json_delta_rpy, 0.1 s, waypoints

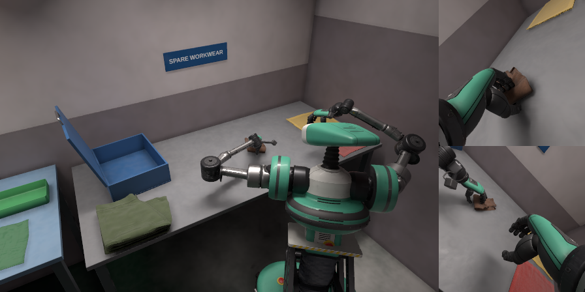R 553 37 203, 12 17 -98, 57 79 21, 48, tips 15 15 125, 21 79 126, 4 78 126, -13 79 121, -27 81 109. L 550 345 26, 28 6 -96, -96 -6 -28, 44, tips 15 -17 124, 21 -76 125, 4 -76 125, -12 -77 122, -28 -79 109. Base. Camera -898 207 1003, 81 21 -55, 22 -97 -4

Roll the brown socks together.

{"right": {"position": {"x": 0.2, "y": 0.3, "z": -0.1}, "thumb": {"thumb_x": 0.0, "thumb_y": -1.3, "thumb_z": 0.1}, "middle": {"middle_x": -0.2, "middle_y": 0.8, "middle_z": 0.0}, "ring": {"ring_x": -0.2, "ring_y": 0.3, "ring_z": -0.2}, "little": {"little_x": 0.1, "little_y": 0.2, "little_z": 0.0}}, "left": {"position": {"x": -0.5, "y": -0.3, "z": -1.0}, "rotation": {"roll": 0.3, "pitch": 0.4, "yaw": 0.1}, "grip": 0.46, "thumb": {"thumb_x": 0.0, "thumb_y": 0.0, "thumb_z": 0.4}, "index": {"index_x": 1.0, "index_y": 0.0, "index_z": 0.0}, "middle": {"middle_x": 0.0, "middle_y": 0.0, "middle_z": -0.5}, "ring": {"ring_x": 0.0, "ring_y": -0.1, "ring_z": 0.0}, "little": {"little_x": 0.0, "little_y": 0.9, "little_z": 0.0}}, "base": {"forward": -0.2, "left": -0.8, "turn_left": 0.0}}
